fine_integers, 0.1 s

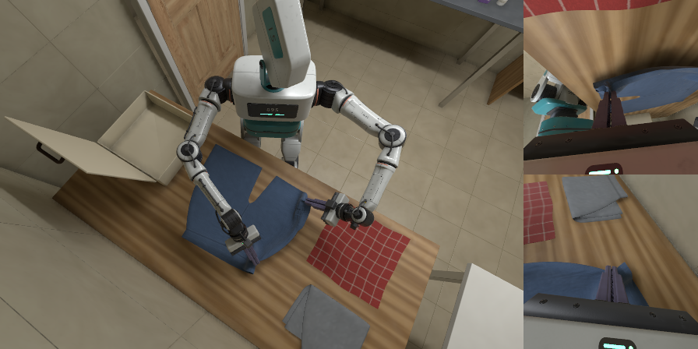R 730 -40 67, 54 35 -77, 55 -84 0, 2. L 469 182 87, -34 -61 -72, 87 -49 0, 4. Base. Camera 714 0 1119, -33 -3 -94, -6 100 -1
72999,-4036,6694,-26671,-7982,-9726,206,46916,18153,8721,22466,13084,-9115,371,0,0,0

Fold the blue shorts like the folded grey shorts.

72336,-5411,8596,-26672,-8000,-9690,118,45880,16067,11417,22444,13066,-9184,75,-1,-3,-1
